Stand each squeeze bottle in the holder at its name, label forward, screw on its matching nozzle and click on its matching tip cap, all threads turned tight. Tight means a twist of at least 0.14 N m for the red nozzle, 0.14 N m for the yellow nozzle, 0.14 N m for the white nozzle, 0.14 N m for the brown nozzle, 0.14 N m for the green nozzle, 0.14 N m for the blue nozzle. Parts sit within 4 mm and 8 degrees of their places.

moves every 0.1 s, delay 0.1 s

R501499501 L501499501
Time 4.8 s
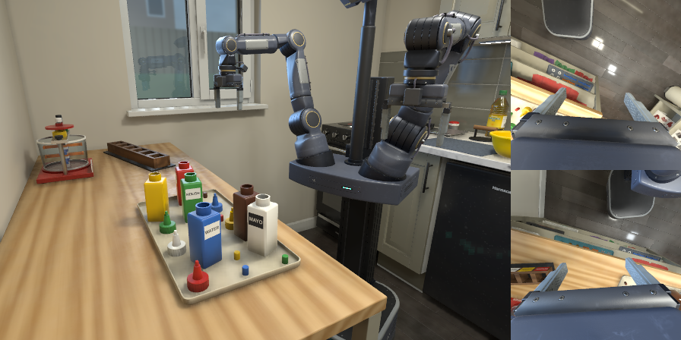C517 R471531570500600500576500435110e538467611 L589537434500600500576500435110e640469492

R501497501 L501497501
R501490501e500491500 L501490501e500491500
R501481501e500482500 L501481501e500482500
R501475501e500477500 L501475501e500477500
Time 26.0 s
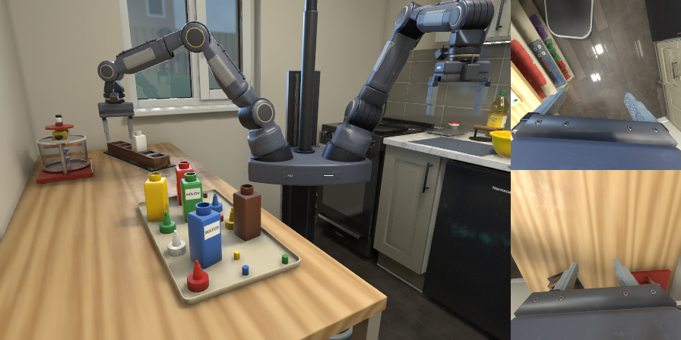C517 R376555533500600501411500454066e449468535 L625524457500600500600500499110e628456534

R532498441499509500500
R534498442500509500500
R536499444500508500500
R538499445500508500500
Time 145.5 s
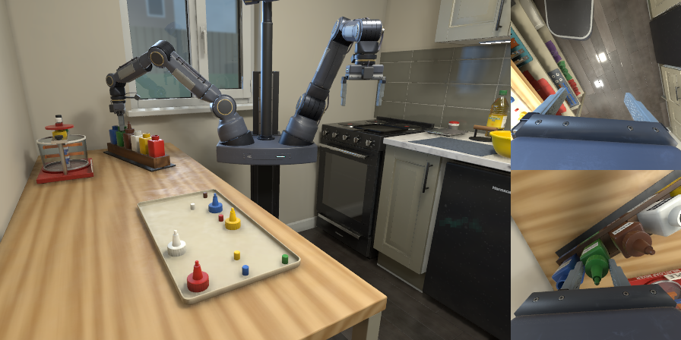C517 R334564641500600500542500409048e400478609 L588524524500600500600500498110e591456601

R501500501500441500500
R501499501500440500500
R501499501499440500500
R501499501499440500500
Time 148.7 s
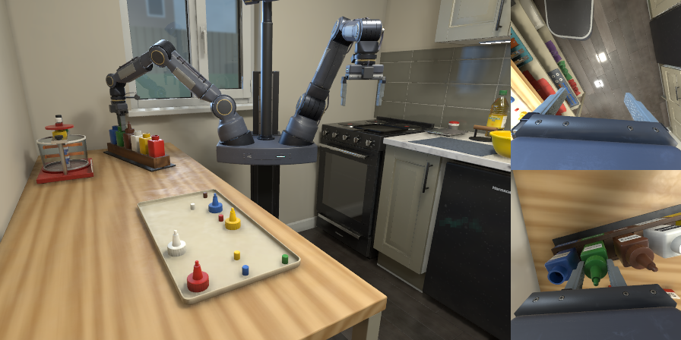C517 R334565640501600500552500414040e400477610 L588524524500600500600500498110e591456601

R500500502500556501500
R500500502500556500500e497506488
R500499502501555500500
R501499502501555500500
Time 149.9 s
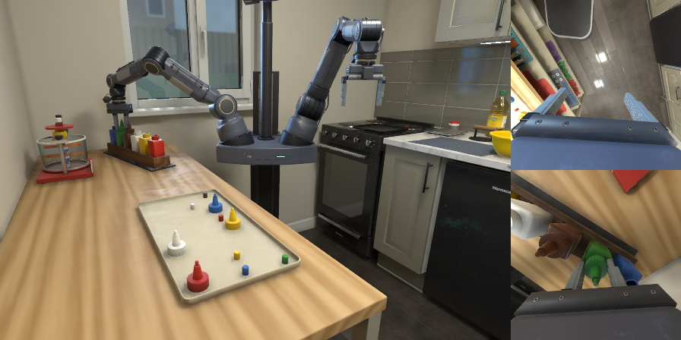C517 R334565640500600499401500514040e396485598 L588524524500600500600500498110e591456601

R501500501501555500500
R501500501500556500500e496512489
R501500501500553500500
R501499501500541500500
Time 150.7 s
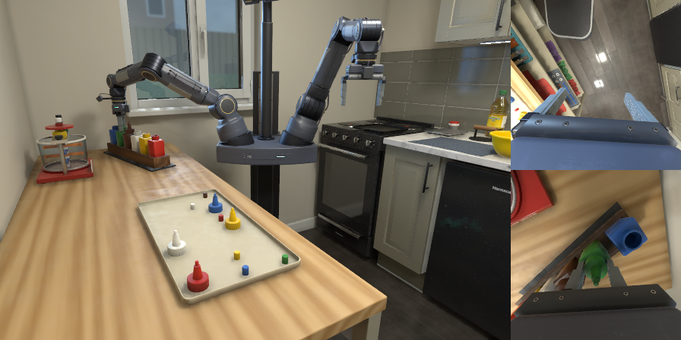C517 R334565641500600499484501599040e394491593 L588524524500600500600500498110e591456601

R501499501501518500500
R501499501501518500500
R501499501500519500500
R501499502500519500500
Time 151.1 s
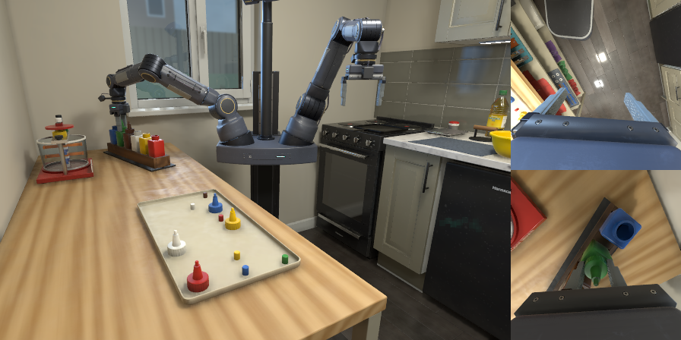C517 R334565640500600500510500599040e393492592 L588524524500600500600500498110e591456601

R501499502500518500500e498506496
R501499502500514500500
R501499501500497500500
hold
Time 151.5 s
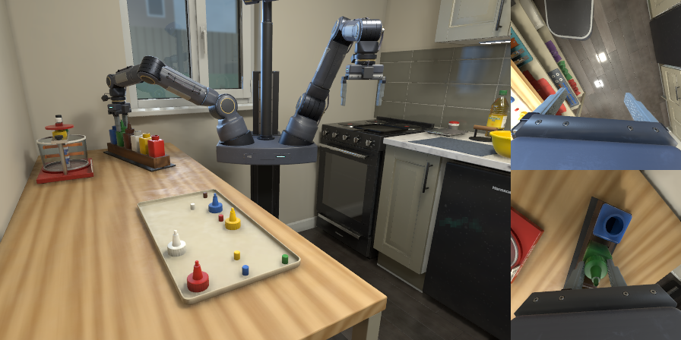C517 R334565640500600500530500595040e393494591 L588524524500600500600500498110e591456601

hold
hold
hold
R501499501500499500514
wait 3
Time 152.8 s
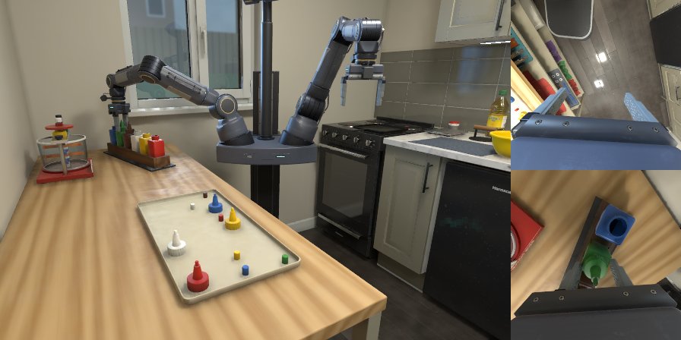C517 R334564640500600500523500597054e393493591 L588524524500600500600500498110e591456601

R502460498500498501500
R506460490500492501500
R511469478500484500500
R518481462500474499500
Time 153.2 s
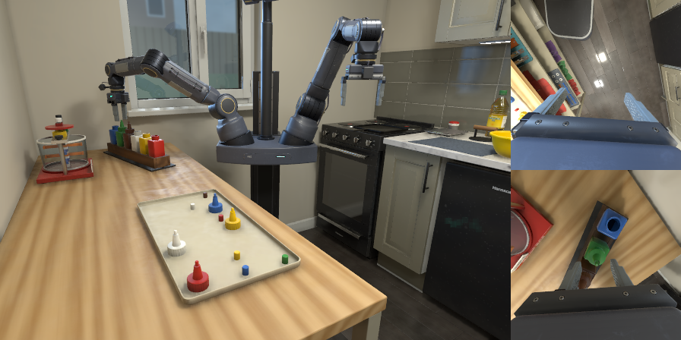C517 R335551639499600500519500598054e397486592 L588524524500600500600500498110e591456601

R524492449500466499500
R528498441500460500500
R530500439500458500500
R531504439500457500500e543477488
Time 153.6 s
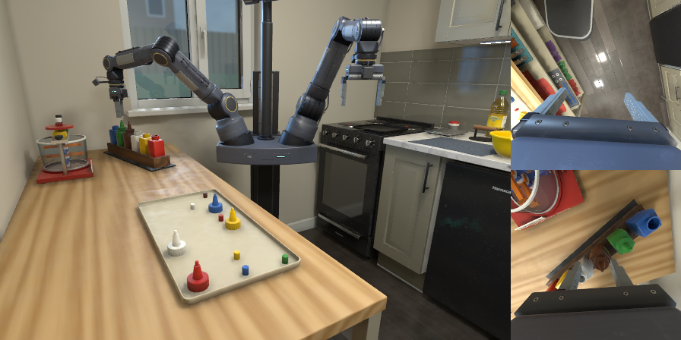C517 R343546619500600500474500597054e412475584 L588524524500600500600500498110e591456601

R532506438499456499500e540481491
R534508440499457499500
R536509442500456500500
R539511442500455500500
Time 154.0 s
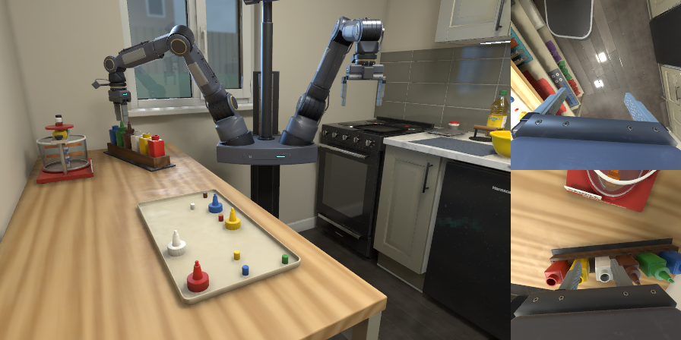C517 R355548594500600500423500564054e428466580 L588524524500600500600500498110e591456601

R538510443500456500500
R539510442499456499500
R539510443499456499500
R541511445500456499500
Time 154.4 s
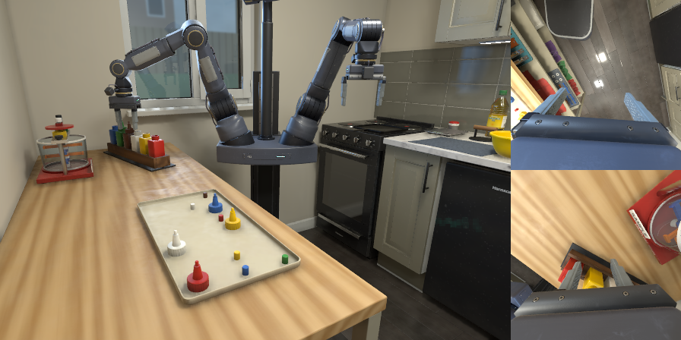C517 R370553570500600500400500506054e440461581 L588524524500600500600500498110e591456601

R542510446500456500500
R542510447499457500500
R544510447499456500500
R544510449500456500500
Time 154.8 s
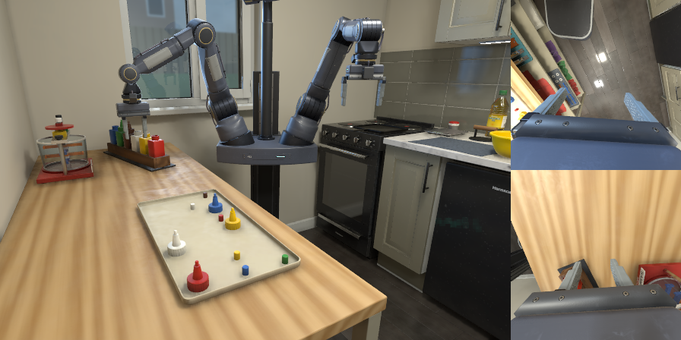C517 R387557546500600500416500446054e446461580 L588524524500600500600500498110e591456602

R547510449500456500500
R547510451500456499500
R548510452499456499500
R548511453499456499500
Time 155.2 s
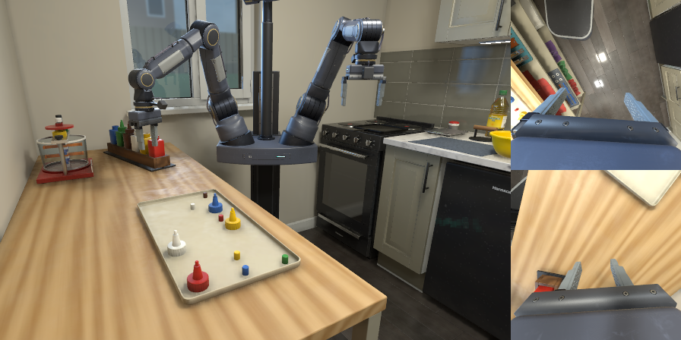C517 R405562525500600501464501407054e451463574 L588524524500600500600500498110e591456602

R549510453499457500500
R550510454500457500500
R552510455500457500500
R552510457500457500500e516521475
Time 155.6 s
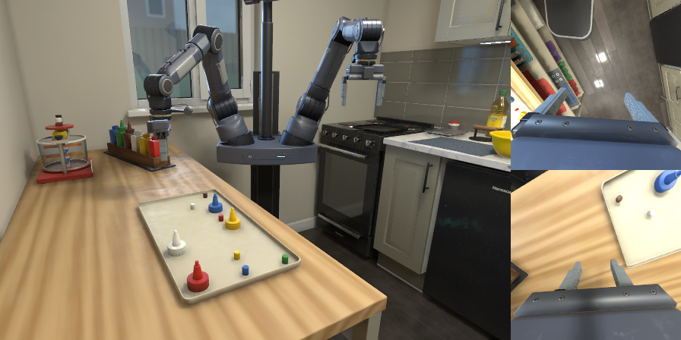C517 R425566505500600501525501403054e455468566 L588524524500600500600500498110e591456602

R554510458499456499500e517523475
R554510459499457499500
R553510461499458500500
R547509465500463500500
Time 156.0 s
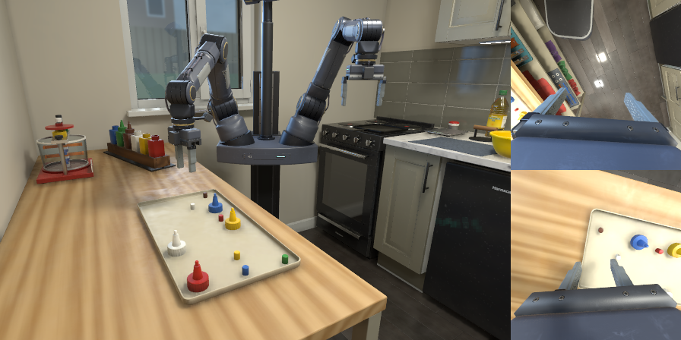C517 R443570489500600501572500430054e461478555 L588524524500600500600500498110e591456602

R541509470500468500500
R533509476499474499500
R525509482499480499500
R516509489500487499500
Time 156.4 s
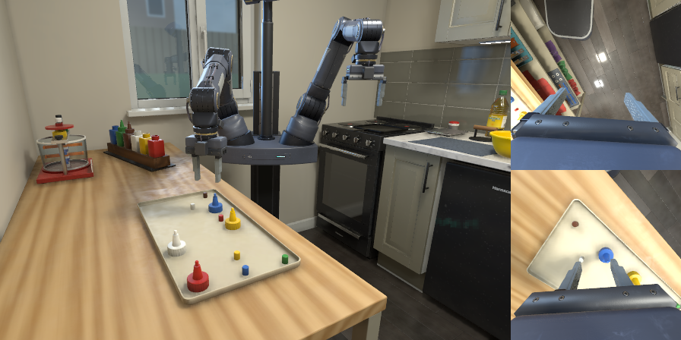C517 R463575473500600501597501478054e466489547 L588524524500600500600500498110e591456602

R509508494500493500500
R502505499
hold
hold
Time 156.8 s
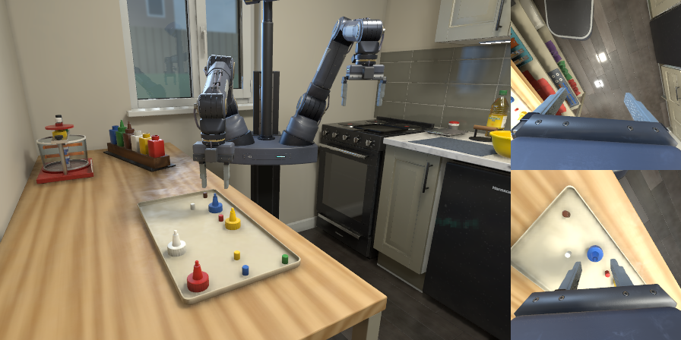C517 R468578470500600501600500490054e467494544 L588524524500600500600500498110e591456602

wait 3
R499499501
R498499502
hold
hold
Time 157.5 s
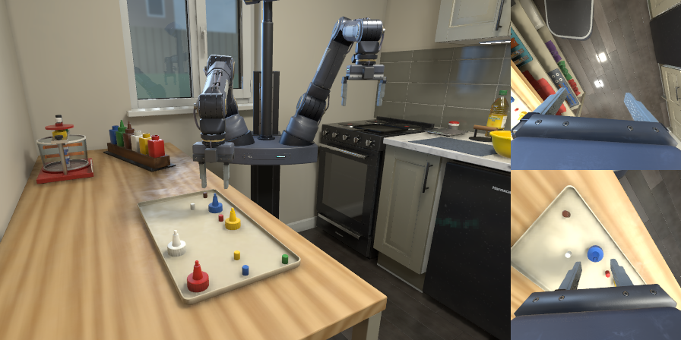C517 R468578470500600501599500490054e467494544 L588524524500600500600500498110e591456602

hold
R500504501
R499511500
R499522500
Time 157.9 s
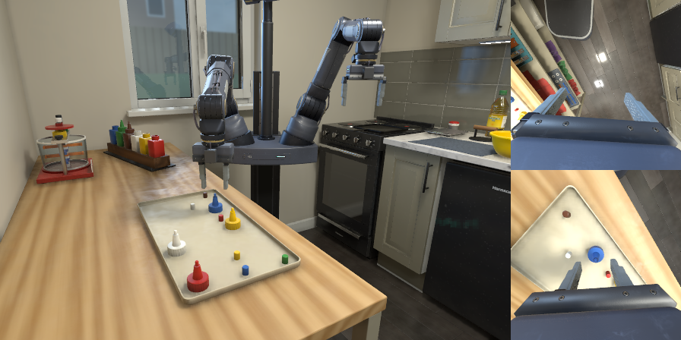C517 R468579470500600501599500490054e467494544 L588524524500600500600500498110e591456602

R499530500
R500531501
R500528501
R500519501
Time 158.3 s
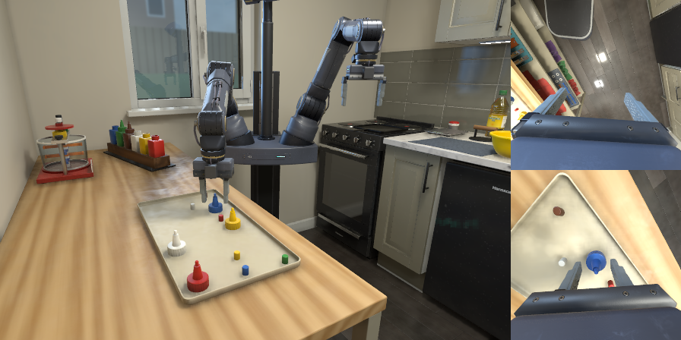C517 R467591469500600501599500490054e467499541 L588524524500600500600500498110e591456602

R500512501
R500504501
hold
hold
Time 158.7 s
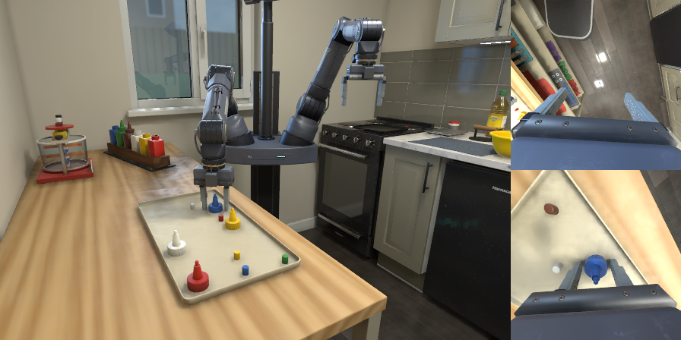C517 R467596470500600501599500490054e467503540 L588524524500600500600500498110e591456602

hold
R499499501499500500477
hold
hold
hold
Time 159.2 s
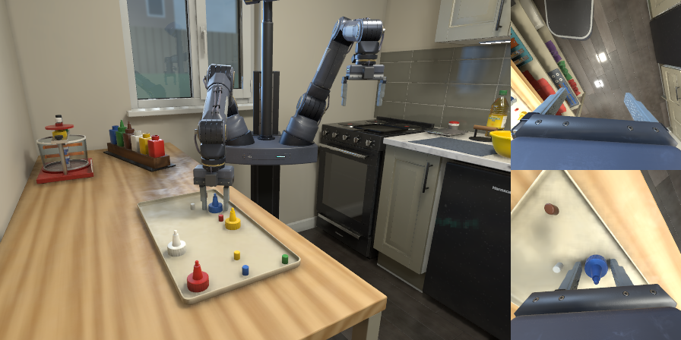C517 R467595470500600500599500490050e467502540 L588524524500600500600500498110e591456602

hold
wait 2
R498493502
R494485504500499500500
R481477510500497500500
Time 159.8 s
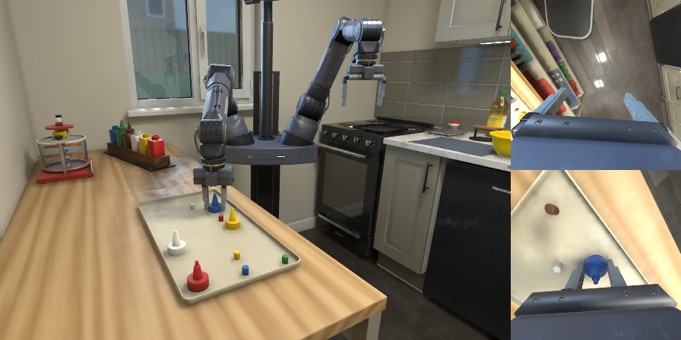C517 R467595470500600500599500490040e467501541 L588524524500600500600500498110e591456602

R467475518500495500500
R451478525500494500500
R443483530501492500500
R437487532501492500500
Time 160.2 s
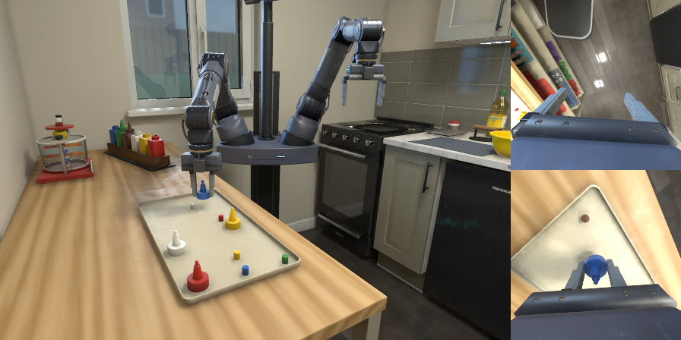C517 R455586476500600499600500496040e460490546 L588524524500600500600500498110e591456602

R437487533500491500500
R438487533500492500500
R439487534500492500500e470484521
R440487536501491500500
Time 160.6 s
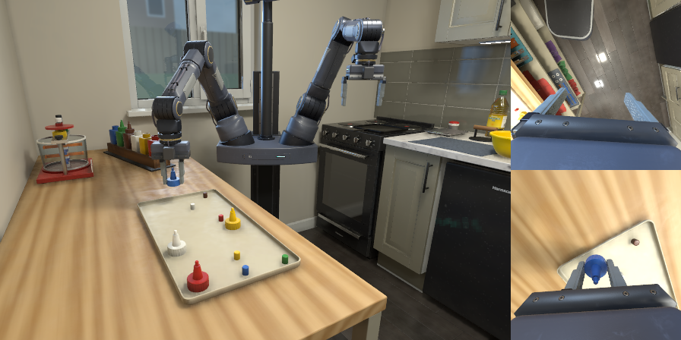C517 R430581490500600500600500508040e445481555 L588524524500600500600500498110e591456602

R442487538501491500500
R444486541500491500500
R445486543500491501500
R447486545500491501500
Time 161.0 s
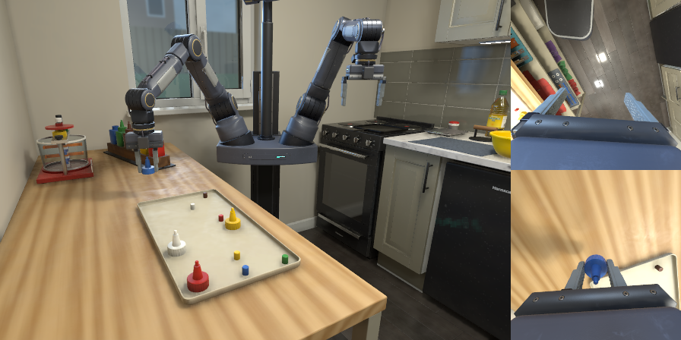C517 R406575505501600500598499521040e433475566 L588524524500600500600500498110e591456602

R448486546500491500500
R449486547500491500500
R448486549500491500500
R451486550500491500500
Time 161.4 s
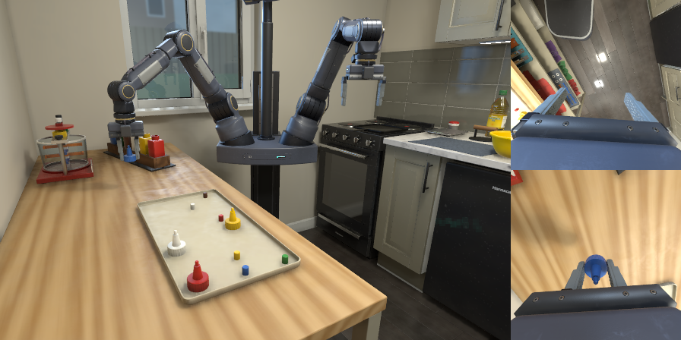C517 R384570524500600500594500533040e424470578 L588524524500600500600500498110e591456602

R454486551500491500500
R456486555501490501500
R459486556501490501500
R461486558500491500500
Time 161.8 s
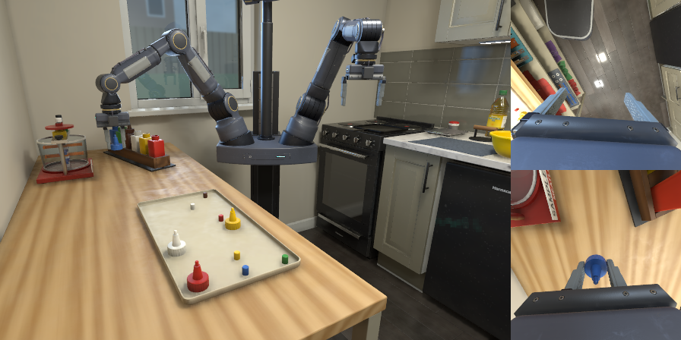C517 R365565546500600500589500546040e418468589 L588524524500600500600500498110e591456602

R463486559500491500500
R464486561500491500500
R464486560500490501500
R466486560500491500500
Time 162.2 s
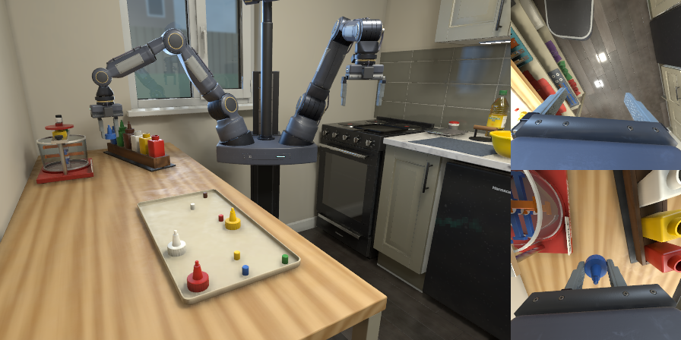C517 R350559570500600500582500557040e415467598 L588524524500600500600500498110e591456601

R468486562500491500500
R470487563500491500500
R472487563500491501500
R475487565500491501500
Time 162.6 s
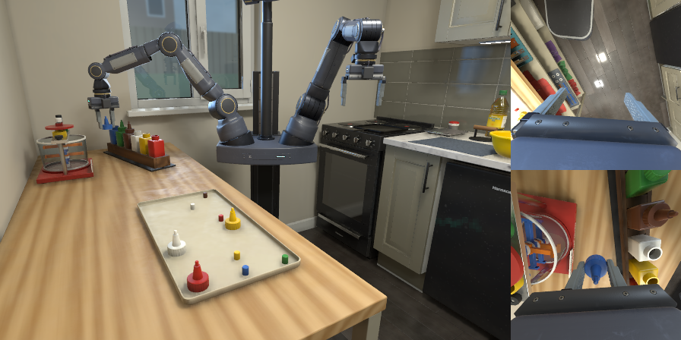C517 R337554595501600500574500567040e410469604 L588524524500600500600500498110e591456601

R476486567500491501500
R478487567500491500500
R479488568501491500500
R483491565501492500500
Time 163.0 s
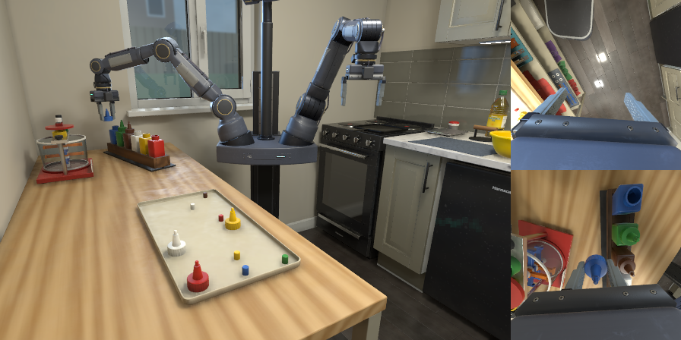C517 R327548622500600500565500576040e403474612 L588524524500600500600500498110e591456601

R487494559500493500500
R490497552500494501500
R493500540500495501500
R496504525
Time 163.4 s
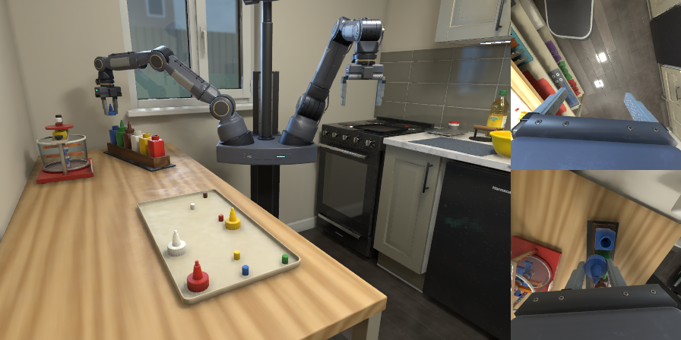C517 R321546647500600500557500582040e395483622 L588524524500600500600500498110e591456601

R499506513500498500500
R500504505
hold
hold
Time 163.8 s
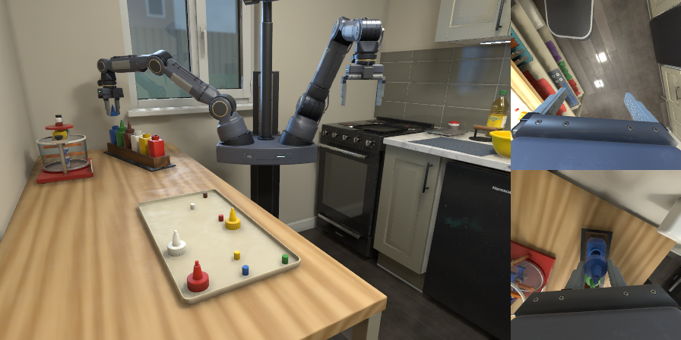C517 R320548654500600500554500584040e393486626 L588524524500600500600500498110e591456601

hold
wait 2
R503499500
Re500499495
hold
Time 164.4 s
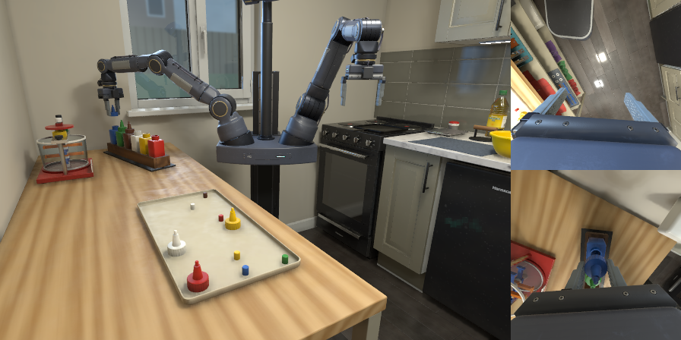C517 R320548654500600500554500584040e393486626 L588524524500600500600500498110e591456601

hold
hold
R502505500503500506500
R503513499507499512500
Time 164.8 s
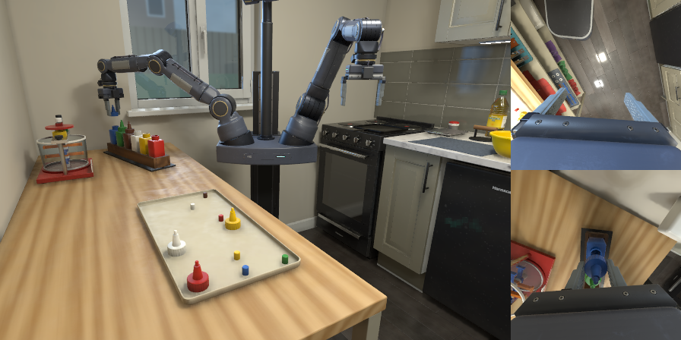C517 R320548654500600500554500584040e393486625 L588524524500600500600500498110e591456601

R504521498509498515500
R503526499509498514500
R502523500506499509500
R501514501
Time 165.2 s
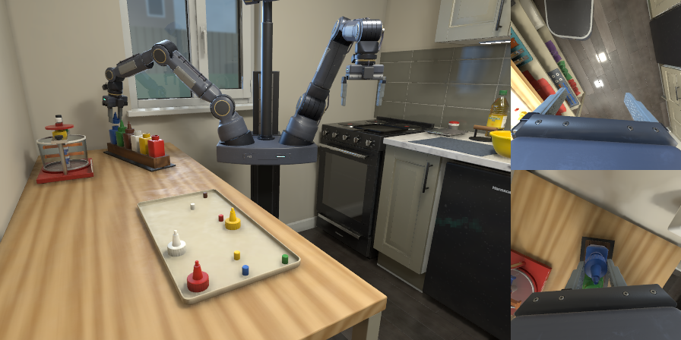C517 R321558653481597512552500585040e400476618 L588524524500600500600500498110e591456601

R498506503
R496502503499500499500
R497501503496500495500
R499502502494500490500
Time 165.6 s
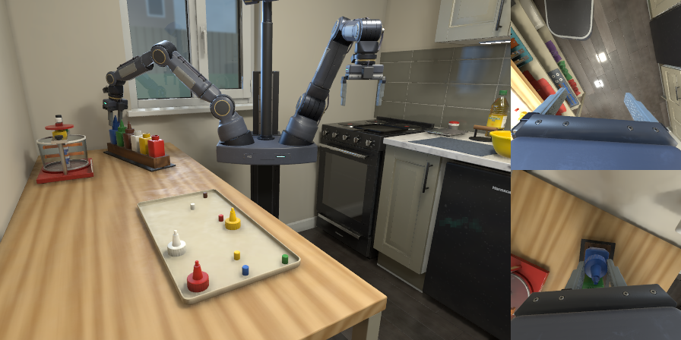C517 R320560653481597512552500585040e400477618 L588524524500600500600500498110e591456601

R500503502492500486500
R500503500491500485500
R501502501494500490500
hold
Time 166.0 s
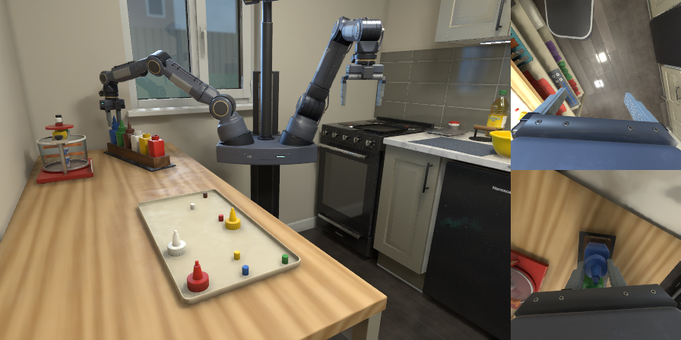C517 R320562654499600501552500585040e392487623 L588524524500600500600500498110e591456601

hold
hold
R502501500
R502504500500504500500
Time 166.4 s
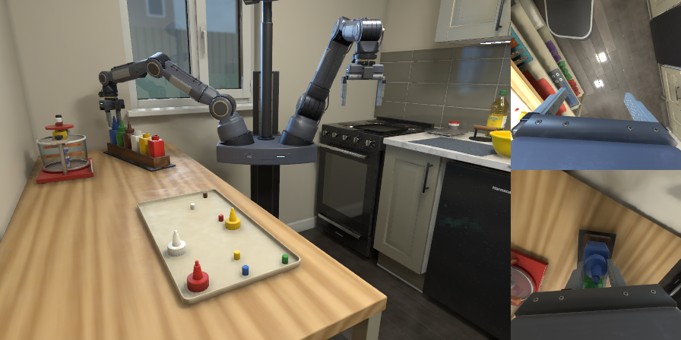C517 R320562654500600500552500585040e391489624 L588524524500600500600500498110e591456601

R502503500499522500500
R502501500500541500500
R501501500500553500500
R501501500500556500500
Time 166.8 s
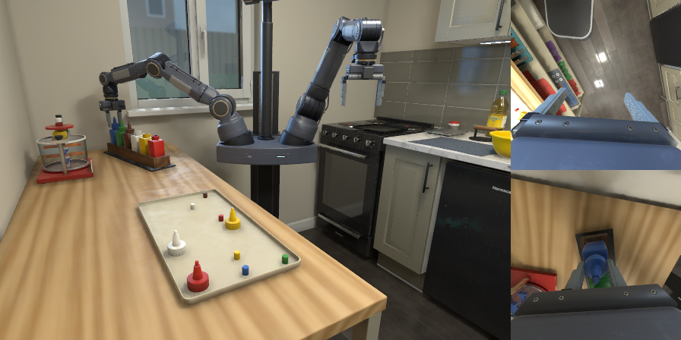C517 R320563654500600500580500560040e391489623 L588524524500600500600500498110e591456601

R501501500500556500500
R501501500500556500500
R501501500500556500500
R501501500500556500500e497505491
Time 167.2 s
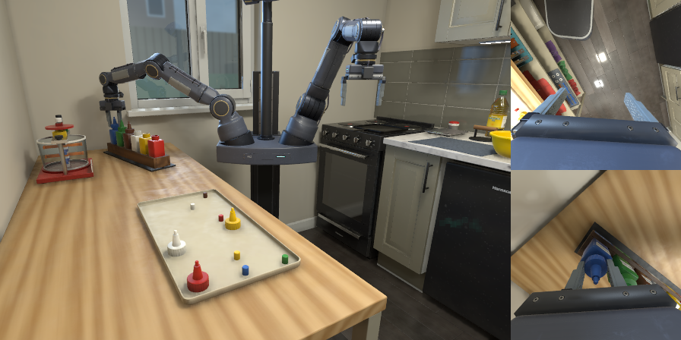C517 R320563654500600500599500486040e390490621 L588524524500600500600500498110e591456601

R501501500500555500500
R501501500500556500500
R501501500500557500500
R501501500500556500500
